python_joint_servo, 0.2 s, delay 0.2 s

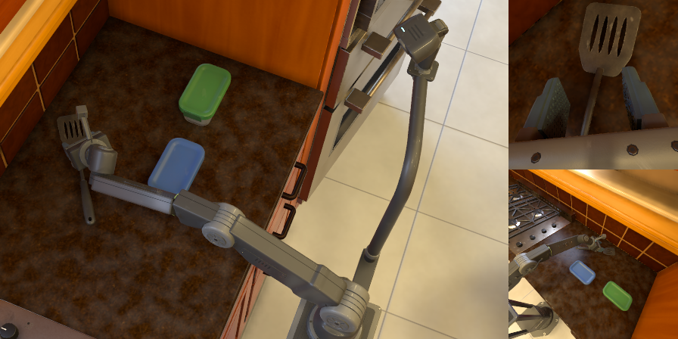R joints 5 65 41 -41 34 -124, 738 -164 1004, 64 -42 -64, -55 -83 0, 55. Camera 89 680 2590, 12 -51 -85, -93 -36 8
arm.servo_j([0.080, 1.142, 0.722, -0.719, 0.599, -2.173])
arm.gripper.move(0.055)

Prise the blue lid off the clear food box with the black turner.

arm.servo_j([0.079, 1.257, 0.590, -0.703, 0.612, -2.191])
arm.gripper.move(0.047)
